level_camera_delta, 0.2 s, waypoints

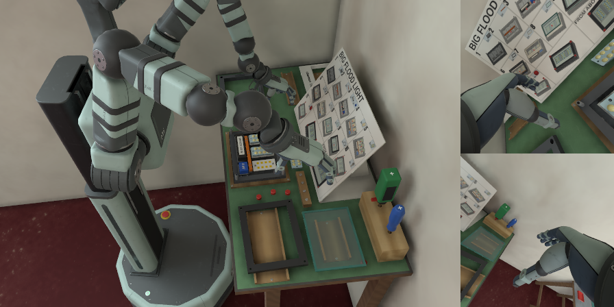R 94 646 478, 0 100 0, 100 0 -10, 81, tips 13 -10 103, 18 89 104, 3 90 105, -11 90 102. L 93 976 1025, 0 100 -1, -100 0 -9, 76, tips 13 5 105, 20 -83 105, 6 -83 106, -8 -34 55. Base. Camera 1869, -6 77 64, 100 8 0

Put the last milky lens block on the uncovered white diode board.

R500501497500500500500 L500500498500500500499t501499500i500501500m500500500r500500500 B497507510
